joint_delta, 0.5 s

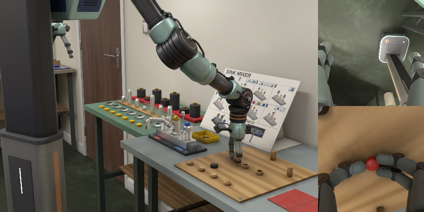R joints -6 39 58 46 -60 -50, 308 -561 3, 0 0 -100, 89 47 0, 15, tips 0 -16 130, 12 16 131, -12 15 131. L joints -43 141 119 -69 30 -52, 411 361 322, 0 0 -100, 0 -100 0, 126, tips 0 75 145, 12 -74 147, -12 -74 147. Torso joints 944. Base. Camera -973 -981 531, 84 48 -24, 50 -87 0

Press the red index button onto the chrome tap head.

R500500499500500499485t500517489i500484492m500485492 L500500500500500500500 B500500500
